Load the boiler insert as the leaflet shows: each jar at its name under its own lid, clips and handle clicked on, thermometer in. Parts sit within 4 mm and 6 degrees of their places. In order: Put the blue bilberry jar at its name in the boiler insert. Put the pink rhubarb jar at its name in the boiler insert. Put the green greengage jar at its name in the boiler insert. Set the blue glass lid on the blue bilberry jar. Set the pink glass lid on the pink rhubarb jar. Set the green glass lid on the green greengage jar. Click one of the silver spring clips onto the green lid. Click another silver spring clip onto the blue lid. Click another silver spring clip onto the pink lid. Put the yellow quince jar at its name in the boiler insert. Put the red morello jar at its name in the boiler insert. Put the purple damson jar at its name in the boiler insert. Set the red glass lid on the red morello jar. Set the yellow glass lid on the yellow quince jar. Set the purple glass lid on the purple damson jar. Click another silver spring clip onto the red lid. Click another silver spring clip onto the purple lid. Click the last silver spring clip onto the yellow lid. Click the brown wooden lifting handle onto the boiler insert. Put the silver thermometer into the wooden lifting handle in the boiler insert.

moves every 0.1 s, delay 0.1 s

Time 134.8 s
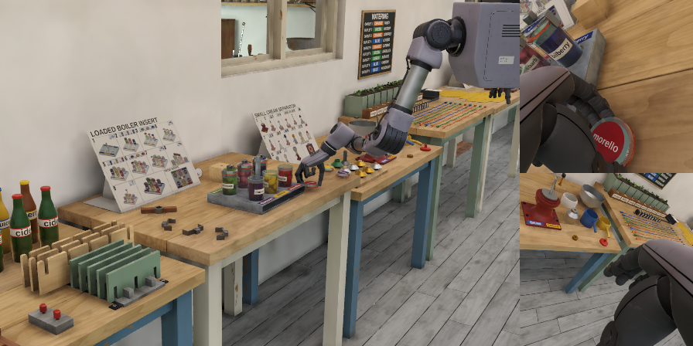C516 R751598890499600506481494598096t515488623i526605624m505606625r484606622l460602603e769606805 L551666814501600500600499498049t511486625i523423625m505420625r488459558l473462553e605608737

L492447497500486500500t513437466m500533487r500499498l500499498
L487448493499485500500
L478456487499484500500
L468465481500484500500
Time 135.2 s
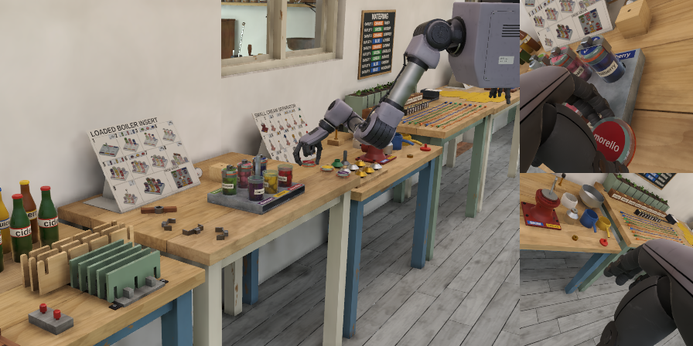C516 R751598890499600506481494598096t515488623i526605624m505606625r484606622l460602603e769606805 L546647811500600500599500517049t514486625i523423625m505421625r488458556l472461551e596604736

L460481476500485500500
L457495474499485500500
L464506479499488500500
L476510486500491500500
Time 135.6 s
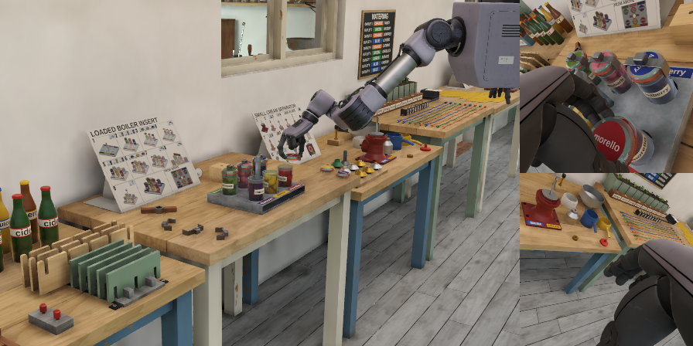C516 R751599890498600506481494598096t515488623i526605624m505606625r484606622l460602603e769606805 L529641801500600500592500539049t514486625i523423625m505421625r488458556l472461551e577588732

L488508492
hold
hold
Lt512437465r500499500l500499500
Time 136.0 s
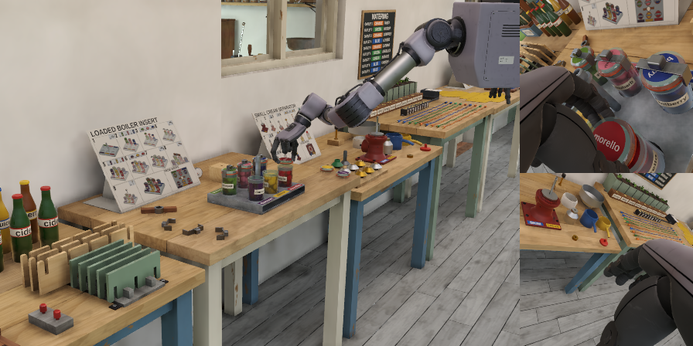C516 R751598890499600506481494598096t515488623i526605624m505606625r484606622l460602603e769606805 L525644798500600500590500544049t514486625i523423625m505421625r488458556l472461551e575586732

hold
L501504501
L501508502t507436465m500530488
L501510502
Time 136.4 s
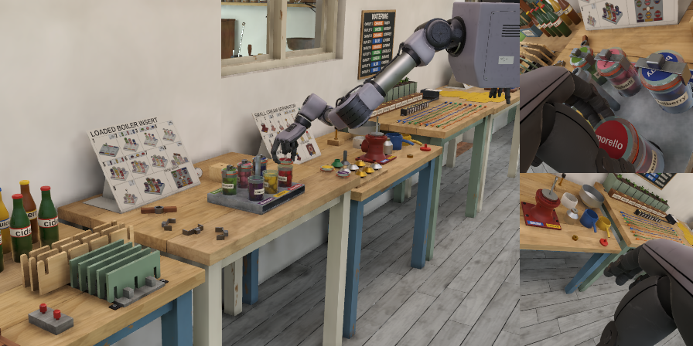C516 R751598890499600506481494598096t515488623i526605624m505606625r484606622l460602603e769606805 L525645799500600500590500544049t520486625i523423625m505422625r488457556l472460551e576586732

L500509500
hold
hold
L501503500
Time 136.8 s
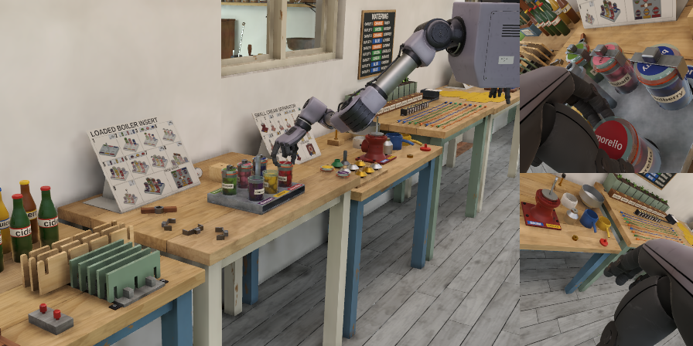C516 R751598890499600506481494598096t515488623i526605624m505606625r484606622l460602603e769606805 L525647799500600500590500544049t519486625i523423625m505422625r488457556l472460551e578590733

hold
Lt503447478i498526493m500523492
L501502500t500480497i499509499m500508499
L501501500t500501500i500500501m500501500
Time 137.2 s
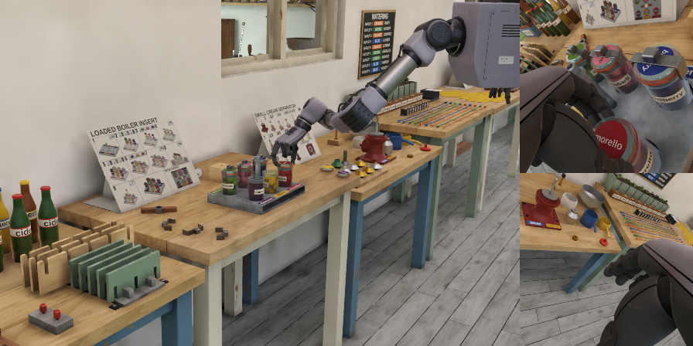C516 R751599890499600506481494598096t515488623i526605624m505606625r484606622l460602603e769606805 L525647799499600500590501544049t518486625i523422625m505422625r488457556l472460551e578590733

L500501500501500499500i500499500m500501500
Lt501501500m500500499
hold
L501498500t501501500i500498500m500498500
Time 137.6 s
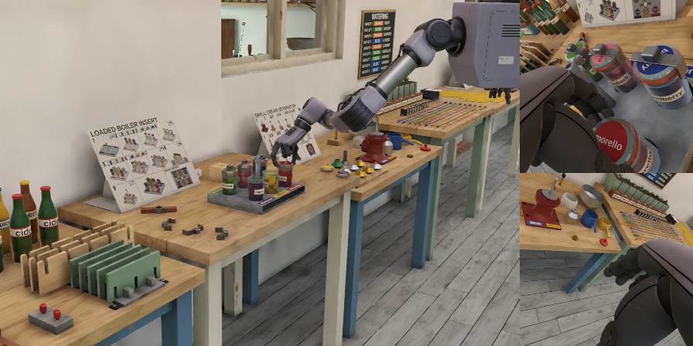C516 R751598890499600506481494598096t515488623i526605624m505606625r484606622l460602603e769606805 L525648799500600501590499544055t518490625i523420626m505420625r488457556l472460551e578589733

L500491500t499504499i501494500m500494500r500501503l500501502
L501482502t498506499i501490500m500489500r500503506l500501504
L507476513500506500500t497506499i501489500m500489500r500503507l500501504
L514476525500512500500i501492500m500492500r500501506l500501505
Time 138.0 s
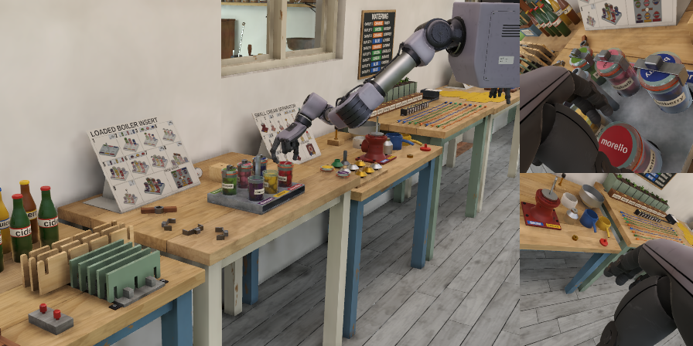C516 R751598890498600506481494598096t515488623i526605624m505606625r484606622l460602603e769606805 L526642800500600501590499543067t517494624i524412626m505411625r488459560l473461554e575586732

L520487535500514500500t498502500i500497500m500497500r500500504l500501504
L524501539499514500500t499500500i500501500m500501500r500500503l500501503
L526510542500515500500l500501502
L524513541500514500500i500503500m500503500
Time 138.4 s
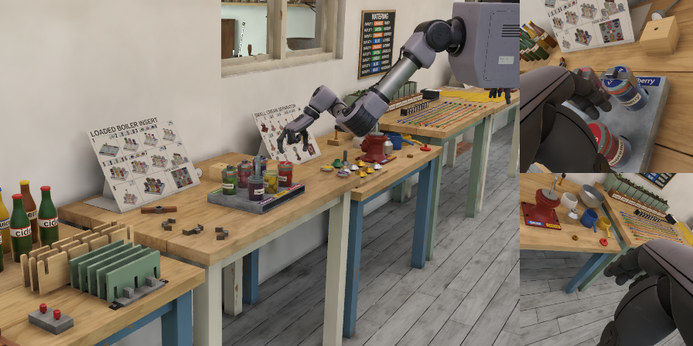C516 R751598890499600506481494598096t515488623i526605624m505606625r484606622l460602603e769606805 L535639815501600500597499523074t515497624i525408626m505407625r489460565l473462559e582595740

L523515540500514500500
L524516541500514500500m500502500
L523517539500514500500
L523517539501514500500
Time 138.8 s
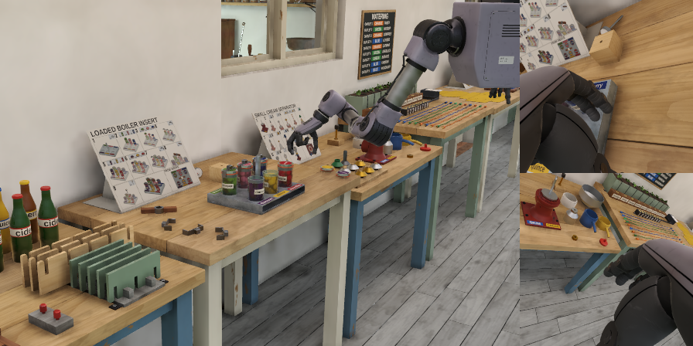C516 R751598890499600506481494598096t515488623i526605624m505606625r484606622l460602603e769606805 L545645833501600499600499502071t515496624i524410626m505410625r489460566l473463559e598606756

L524517539501514500500
L524517539501515501500
L523517539501515501500
L523517539500514500500
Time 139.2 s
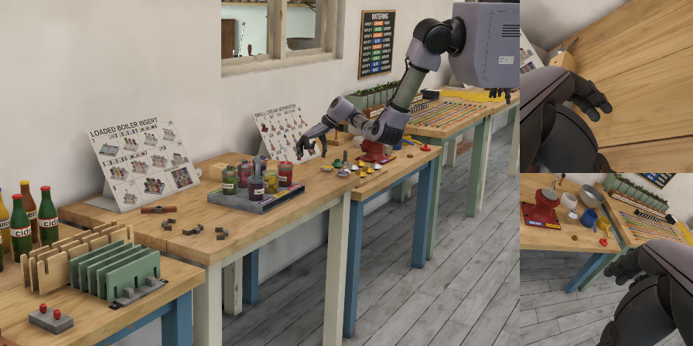C516 R751598890499600506481494598096t515488623i526605624m505606625r484606622l460602603e769606805 L557654852500600500597500477071t515496624i524410626m505410625r489460566l473463559e613610771

L523517540500514500500
L523517539501514500500
L522517538501514500500
L522517538501514500500
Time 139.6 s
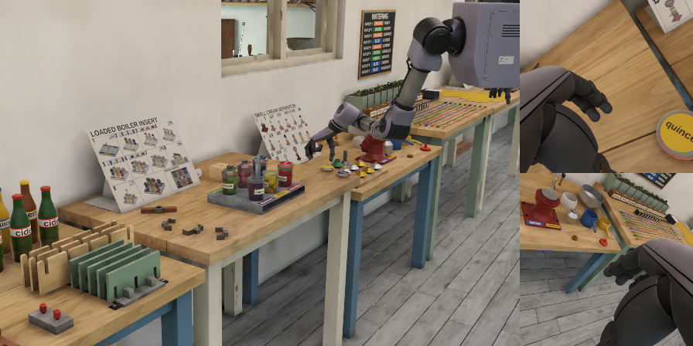C516 R751598890499600506481494598096t515488623i526605624m505606625r484606622l460602603e769606805 L566660868500600499591500458071t515496624i524410626m505410625r489460566l473463559e619608781

L519514532501511500500
L514510522500508500500
L507506511500504500500
L502502504
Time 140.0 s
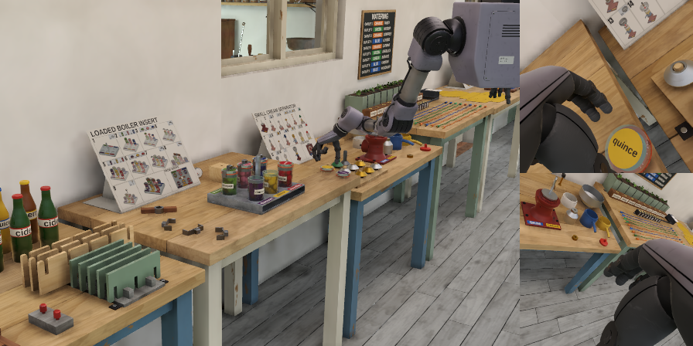C516 R751598890499600506481494598096t515488623i526605624m505606625r484606622l460602603e769606805 L573665880500600499584500445071t515496624i524410626m505410625r489460566l473463559e624605792

hold
hold
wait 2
L499500499
hold
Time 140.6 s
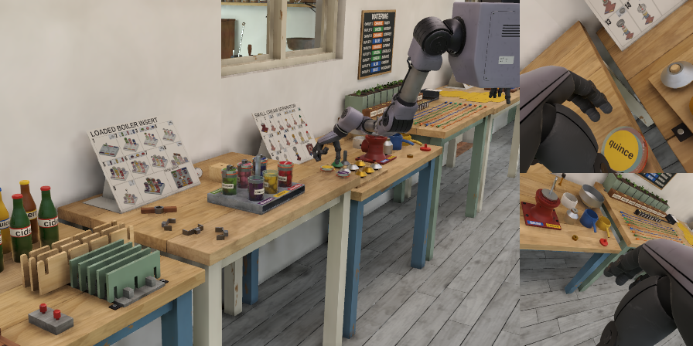C516 R751598890499600506481494598096t515488623i526605624m505606625r484606622l460602603e769606805 L573666881500600500584500445071t515496624i524410626m505410625r489460566l473463559e624604792

hold
hold
L500513500500501500500t500497500i500501500m500502500
L501524500t500494500i500504500m500505500
L501519500t500494500m500505500
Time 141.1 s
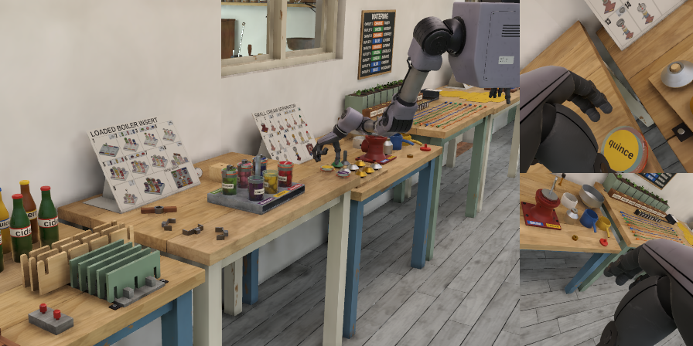C516 R751598890499600506481494598096t515488623i526605624m505606625r484606622l460602603e769606805 L573668880500600500583500445070t515496624i524410626m505411625r489460566l473463559e624604793

L501509500t500494500i500504500m500505500
L500503500t500494500i500504500m500505500
Li500504500m500505500
Lt500495500i500504500m500505500
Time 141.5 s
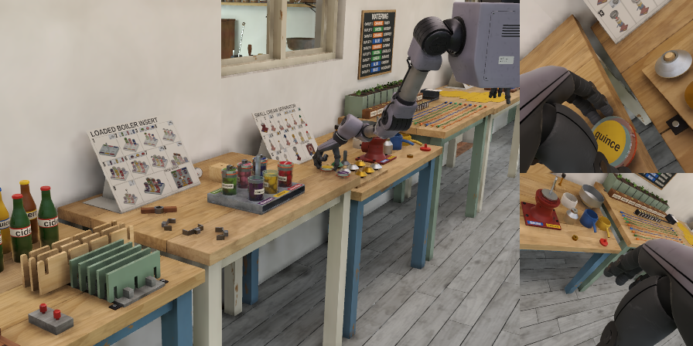C516 R751598890499600506481494598096t515488623i526605624m505606625r484606622l460602603e769606805 L573673880500600500583500444056t515488624i524416626m505417625r489460566l473463559e624603794

Lt500501500i500505500m500499500
Li500505500m500499500
Lt500499500i500500499m500501500
Lt502473495i499511498m500513497r500500499l500500499
Lt504449483i498523495m500525492r500500497l500500497
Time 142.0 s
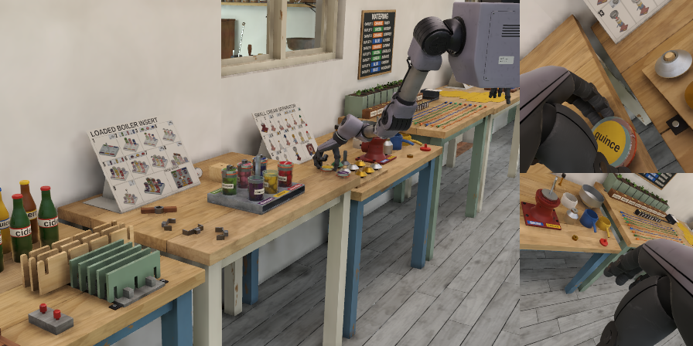C516 R751598890499600506481494598096t515488623i526605624m505606625r484606622l460602603e769606805 L573673880500600500583500444053t515487624i523420625m505419625r489460566l473463559e624603794

L500501500t507438469i497533491m500532487
L500500500t507440470r500500497l500500497
L500494500t509439468i497534490m500535486r500500497l500500498
L499487498500499500500t511439468l500500498
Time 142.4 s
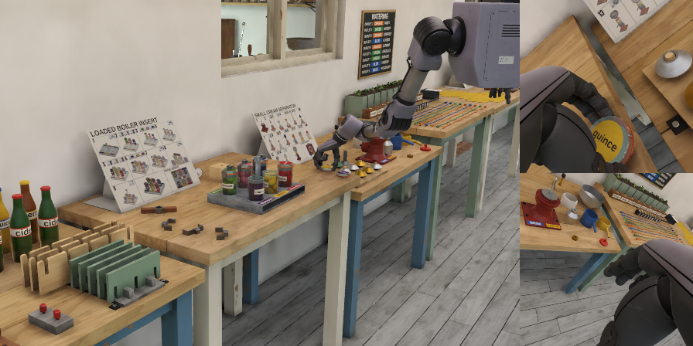C516 R751598890499600506481494598096t515488623i526605624m505606625r484606622l460602603e769606805 L573673880500600500583500444049t512484624i523422625m505419625r489460562l473463556e624603794

L493474490500493500500r500500497l500500498
L487465480500486500500
L482466471500482500500t513438466r500499497l500499498
L477471463500481500500
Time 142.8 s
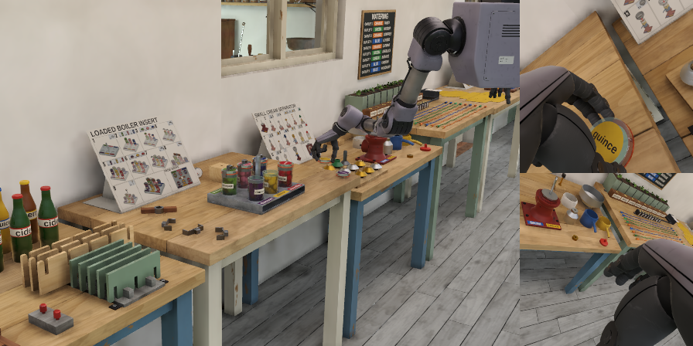C516 R751598890499600506481494598096t515488623i526605624m505606625r484606622l460602603e769606805 L570661875500600500590500457049t511486624i523423625m505420625r489460559l473462554e623606789

L475478459500482500500
L474483458499482500500t513437466m500534487r500499499l500499499
L473485457499482500500
L472486456499482500500
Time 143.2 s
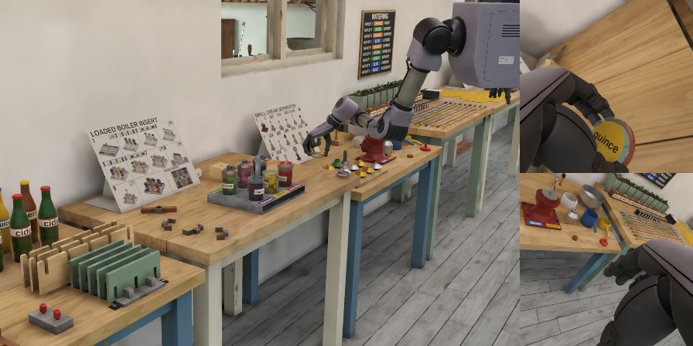C516 R751598890498600506481494598096t515488623i526605624m505606625r484606622l460602603e769606805 L557651854500600500599500486049t515486625i523423625m505421625r488458557l473461552e615609775

L473488456499482500500m500532487r500499499l500499499
L473488457500482500500
L472488456500482500500
L472488456499481500500
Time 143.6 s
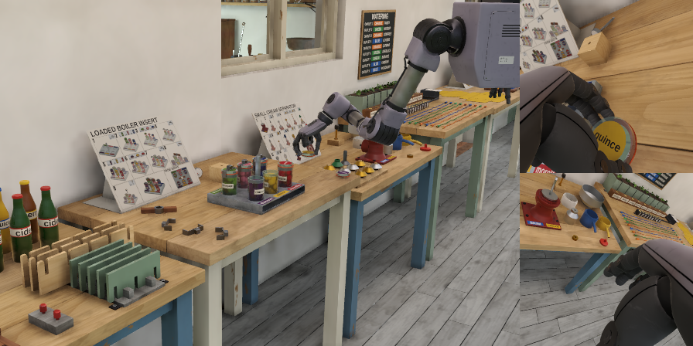C516 R751598890498600506481494598096t515488623i526605624m505606625r484606622l460602603e769606805 L546646835500600501599500513049t517486625i523423625m505421625r488457556l472460551e603608763

L473488456499482500500
L473488456500482500500
L472488455499482500500
L472488457499482500500
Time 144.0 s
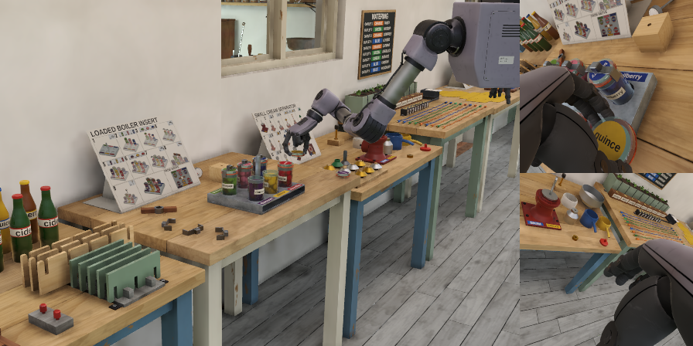C516 R751598890498600506481494598096t515488623i526605624m505606625r484606622l460602603e769606805 L535642818500600501593500537049t517486625i523423625m505421625r488457556l472460551e592603753

L473489458500482500500
L474490457500482500500
L473492456499483500500
L473495457499483499500
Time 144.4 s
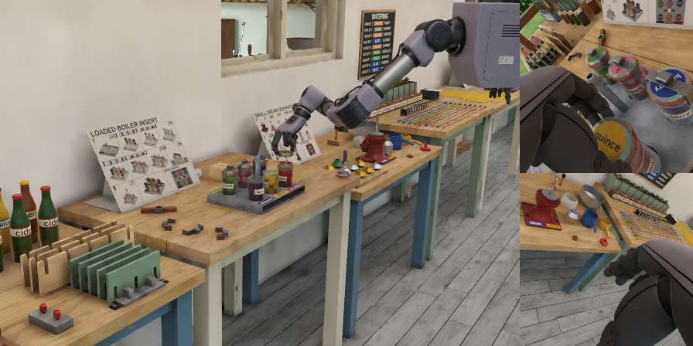C516 R751598890498600506481494598096t515488623i526605624m505606625r484606622l460602603e769606805 L522637797499600500578500563049t517486625i523423625m505421625r488457556l472460551e572583735

L473501457500482499500t507437465
L475507460500483500500
L483515471500486500500
L491519484500489500500
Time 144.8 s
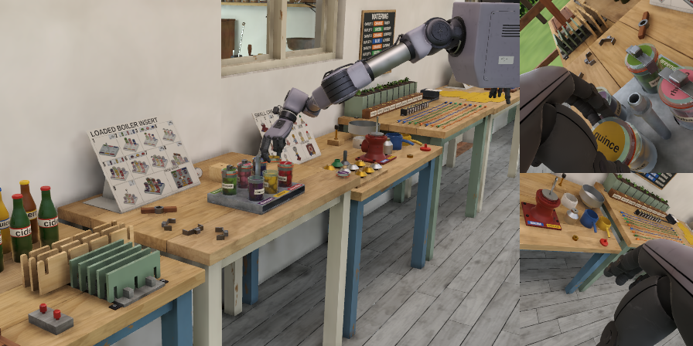C516 R751599890498600506481494598096t515488623i526605624m505606625r484606622l460602603e769606805 L512639781499600500562500579049t514486624i523423625m505421625r488457556l472460551e563567730

L498513494
L499505499t509438467
hold
hold
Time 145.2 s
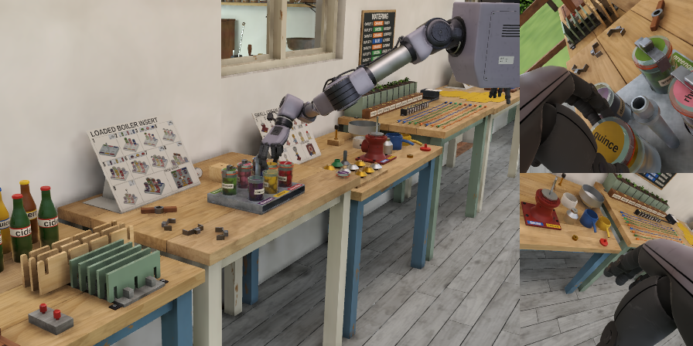C516 R751598890499600506481494598096t515488623i526605624m505606625r484606622l460602603e769606805 L511644779500600500556500583049t514486624i523423625m505421625r488457556l472460551e566573731

hold
hold
L501500500
Lt511437466i497531491
hold
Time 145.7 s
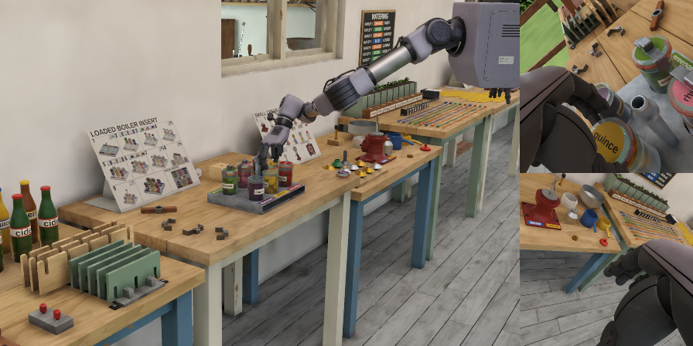C516 R751598890499600506481494598096t515488623i526605624m505606625r484606622l460602603e769606805 L511644779500600500556500583049t513486624i523423625m505421625r488457556l472460551e566573731

hold
L499504500
L499509499
L500511499501500500500
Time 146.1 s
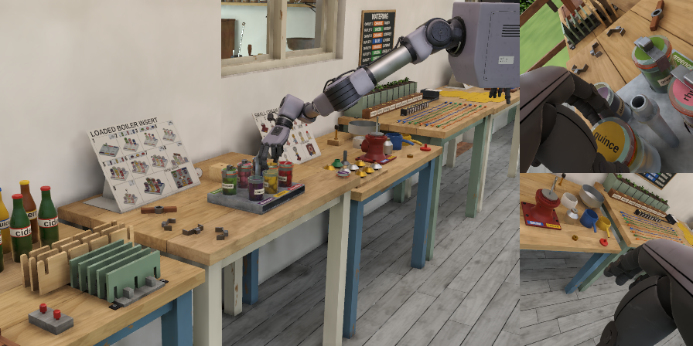C516 R751598890499600506481494598096t515488623i526605624m505606625r484606622l460602603e769606805 L511644779500600500556500583049t514486624i523423625m505421625r488457556l472460551e566574731

L500509500
L500505500
hold
hold
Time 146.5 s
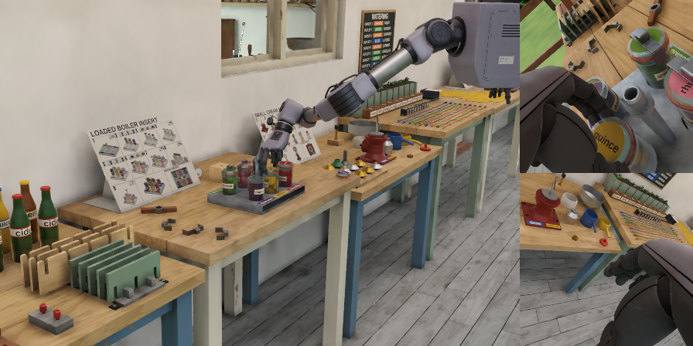C516 R751598890499600506481494598096t515488623i526605624m505606625r484606622l460602603e769606805 L511648779500600501556499583049t514486624i523423625m505421625r488457556l472460551e568578732

hold
L501500500t508448480i498524494m500525492
Lt502481497i499508499m500509498
L500500500t499501500i500501500m500501500
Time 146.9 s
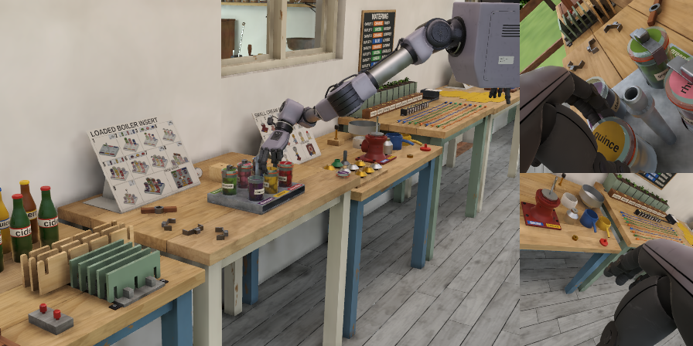C516 R751599890499600506481494598096t515488623i526605624m505606625r484606622l460602603e769606805 L511648779500600501556499583050t515486624i523422625m505420625r488457556l472460551e568577732

Li500499500m500499500
L500499500t499500500
L500498500t500499500i500499500m500499500
L499491500t501501500i500498500m500498500
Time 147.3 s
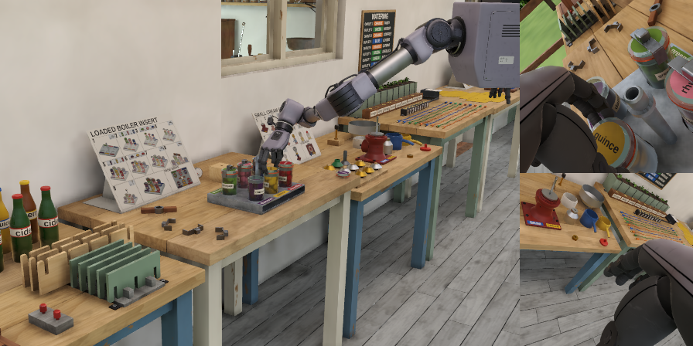C516 R751598890499600506481494598096t515488623i526605624m505606625r484606622l460602603e769606805 L511648778500600501556499583055t514489624i523421625m505419625r488457556l472460551e568577732

L501482502500501500500t501504499i501494500m500494500r500501503l500501502
L508475510500507500500t501507500i501491500m500491500r500501505l501502505
L518475519500514500500t500507500i501490500m500490500r500501505l501502506
L526482527500517500500r500501505l500501505
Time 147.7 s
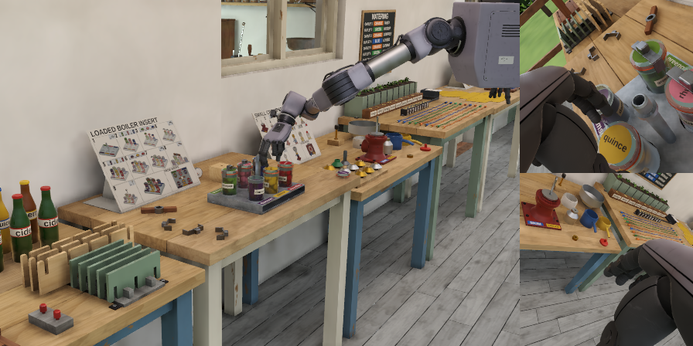C516 R751598890498600506481494598096t515488623i526605624m505606625r484606622l460602603e769606805 L513639781499600501562500578067t515494624i524413626m505411626r488458560l473462554e564568729

L529489531500517499500t500501500i500498500m500498500r500501505l500500504
L531494532500518499500i500501500m500501500r500501504
L530496533500518500500i500502500m500502500
L531499533500517500500m500503500
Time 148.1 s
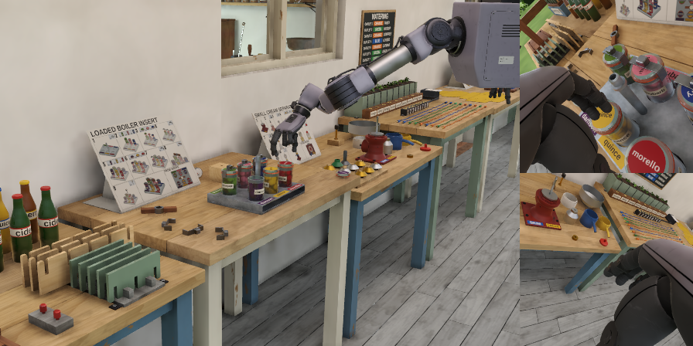C516 R751598890499600506481494598096t515488623i526605624m505606625r484606622l460602603e769606805 L527634796500600501583500556073t515496624i524410625m505408626r489460565l473462559e569577730

L532500534500518500500
L531500533500518500500
L531501532500518500500
L531501533500518500500
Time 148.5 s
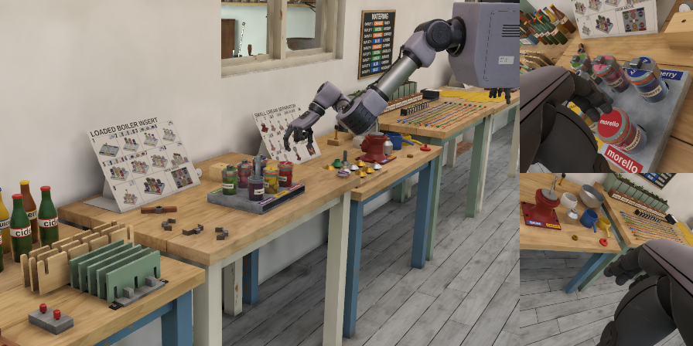C516 R751598890499600506481494598096t515488623i526605624m505606625r484606622l460602603e769606805 L539634809500600501593500535071t515496624i524411625m505410626r489460565l473462559e580592736

L531501533500517500500
L530500532500517500500
L531501533500518500500
L531501532500518500500
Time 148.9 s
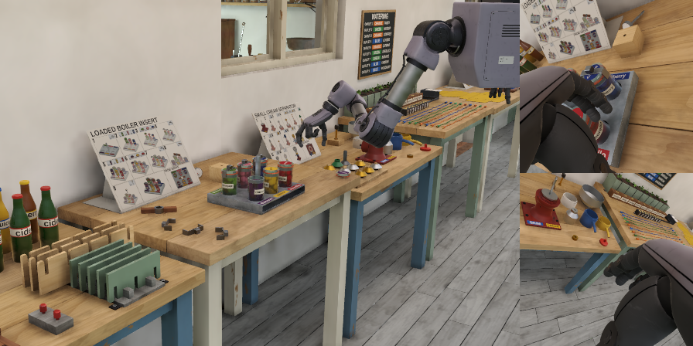C516 R751598890499600506481494598096t515488623i526605624m505606625r484606622l460602603e769606805 L553634823500600500600500509071t515496624i524411625m505410626r489460565l473462559e597606747

L530501532500517500500
L530502533501517500500
L530504533501518500500
L530507531500518500500
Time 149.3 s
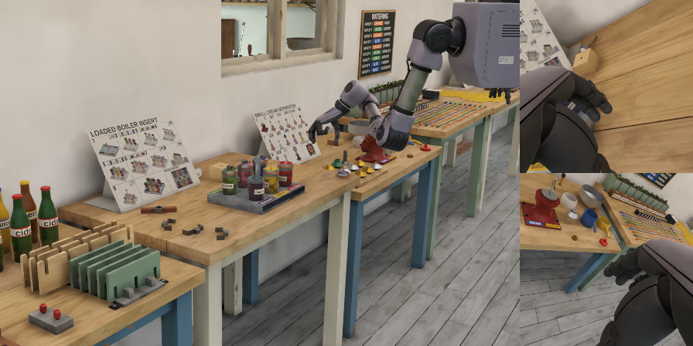C516 R751598890499600506481494598096t515488623i526605624m505606625r484606622l460602603e769606805 L566635838500600500598500483071t515496624i524411625m505410626r489460565l473462559e613612758

L530511531500518500500
L528517529500517499500
L526522527501517499500
L522528523501517500500
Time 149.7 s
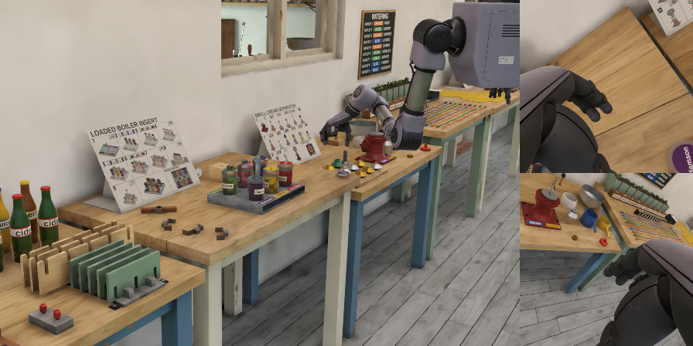C516 R751598890499600506481494598096t515488623i526605624m505606625r484606622l460602603e769606805 L579641851500600499590499457071t515496624i524411625m505410626r489460565l473462559e627614766

L519534519501518500500
L514539514500518500500
L509541509500517500500
L504536504501514499500
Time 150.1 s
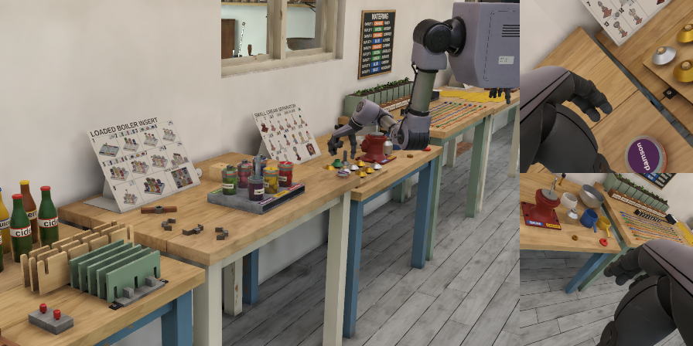C516 R751598890499600506481494598096t515488623i526605624m505606625r484606622l460602603e769606805 L587656859500600499575500434071t515496624i524411625m505410626r489460566l473462559e633614767

L501527500501510499500
L499514499
L500505500500501500500
hold
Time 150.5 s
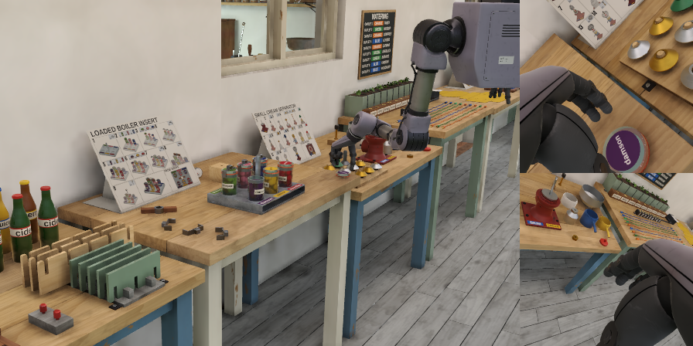C516 R751598890499600506481494598096t515488623i526605624m505606625r484606622l460602603e769606805 L587665860500600500566500425071t515496624i524411625m505410626r489460566l473462559e632614765

hold
L500512499t500497501i500501500m500502500
L500524499501501500500t500493501i500505500m500505500
L501520499t500494500
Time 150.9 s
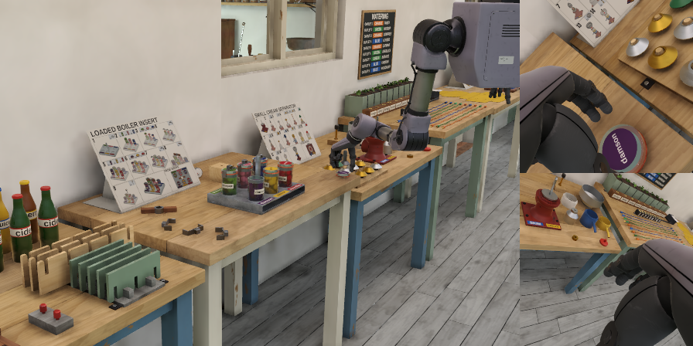C516 R751598890499600506481494598096t515488623i526605624m505606625r484606622l460602603e769606805 L587669860500600500566500425069t515495624i524411625m505411626r489460566l473462559e632614765

L500510500i500505500m500505500
Lt500497500i500505500m500505500
Lt500496500i500505500m500505500
Lt500496500i500505500m500505500
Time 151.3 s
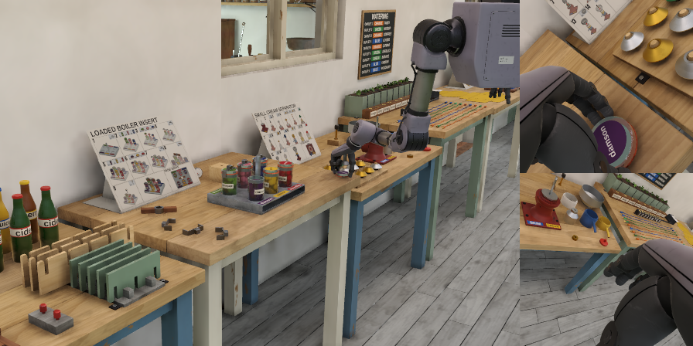C516 R751598890499600506481494598096t515488623i526605624m505606625r484606622l460602603e769606805 L588673860500600501566500425057t515489624i524418625m505418626r489460566l473462559e632614765

Lt500501500i500505500m500501500
Lt501489499i500505499m500506498
Lt503462491i499517497m500518495r500500498l500500498
L500501500t506441476i498528493m500528490r500500497
Lt507438470i497532491m500531488l500500497
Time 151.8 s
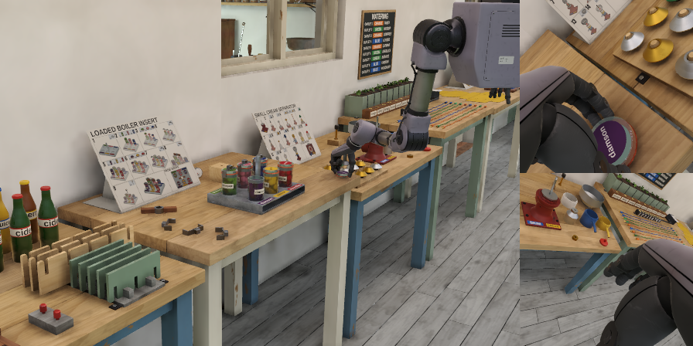C516 R751598890499600506481494598096t515488623i526605624m505606625r484606622l460602603e769606805 L588673860500600501566500425050t514486624i523422625m505420625r489460564l473462558e632614765

Lt508438468i497535489m500534486r500500497
L500499499m500535486r500500497l500500498
L500495499i497534489l500500498
L500487500500501500500t513437467r500499497l500500498
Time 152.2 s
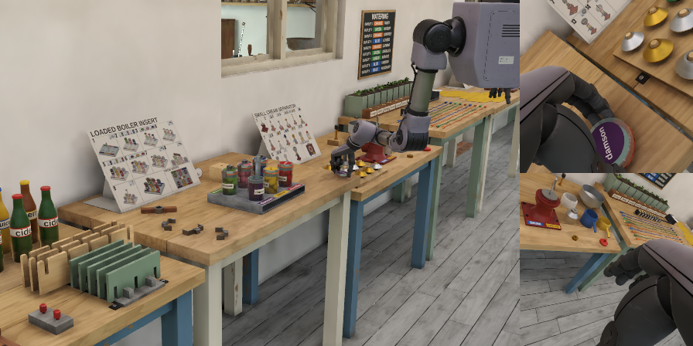C516 R751598890499600506481494598096t515488623i526605624m505606625r484606622l460602603e769606805 L588672860500600500566500425049t510487624i523424625m505421625r489460560l473462555e632614765

L500474501500508500500t513441473i498528492m500530489l500499498
L499462500500515500500t513447479i498524494m500526492r500499497l500499498
L499458499499518500500t512445477i498526493m500527491l500499498
L500456500499519500500t510441472i497530491m500531488r500499498l500499498
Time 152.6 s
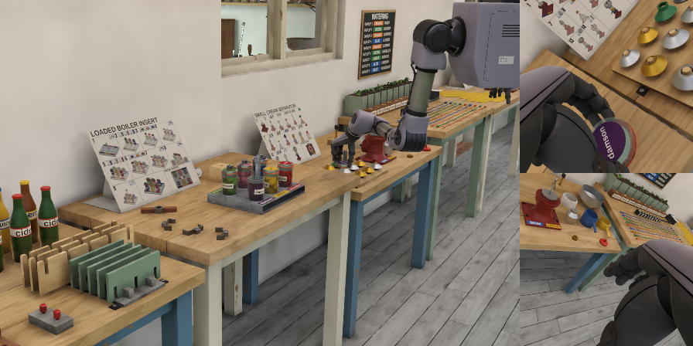C516 R751598890499600506481494598096t515488623i526605624m505606625r484606622l460602603e769606805 L587660860500600501554500416050t515486625i523422626m505421625r488458557l473461553e630615763

L500457501500519500500t508437466i497534488m500533486
L500458500500519500500i497534489r500499499l500499499
L500457500500519500500
L500457500500519499500
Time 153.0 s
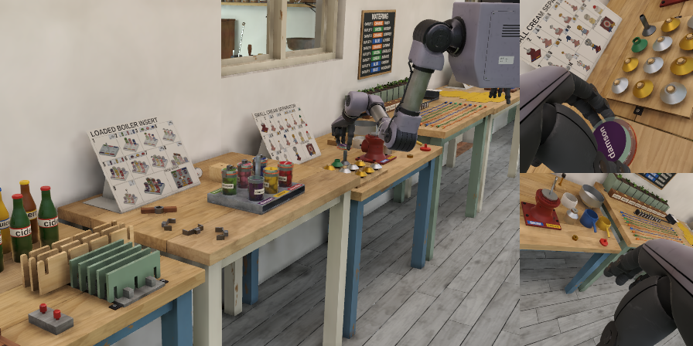C516 R751598890498600506481494598096t515488623i526605624m505606625r484606622l460602603e769606805 L588642860499600500528500404050t514486625i523423625m505421625r488457556l472460551e621613762

L499465500500516499500
L499474500500512500500
L500486500
hold
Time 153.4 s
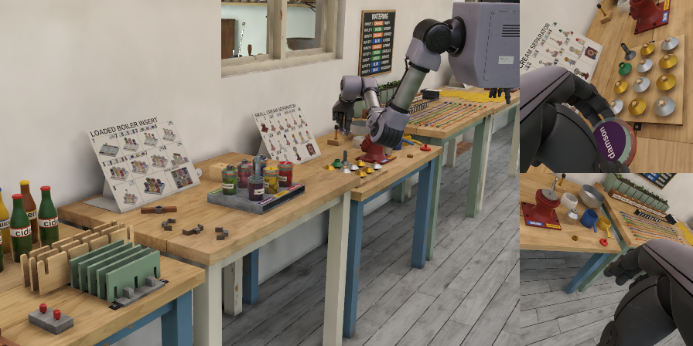C516 R751598890498600506481494598096t515488623i526605624m505606625r484606622l460602603e769606805 L588628859499600501507501400050t514486625i523423625m505421625r488457556l472460551e609610763

hold
hold
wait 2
B499502500
B497506500
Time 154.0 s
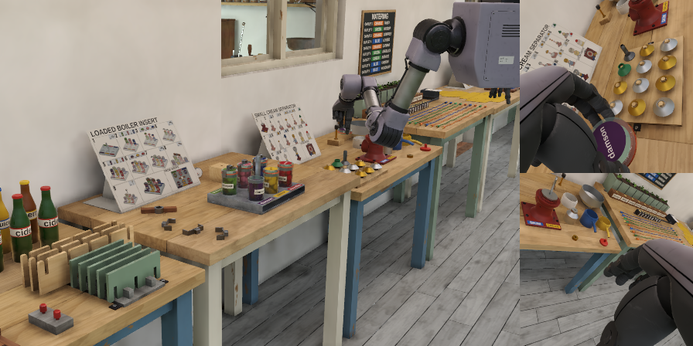C516 R751598890499600506481494598096t515488623i526605624m505606625r484606622l460602603e769606805 L588628859500600501507501400050t514486625i523423625m505421625r488457556l472460551e609610763

B494513500
B491520500
B487526500
B484532500
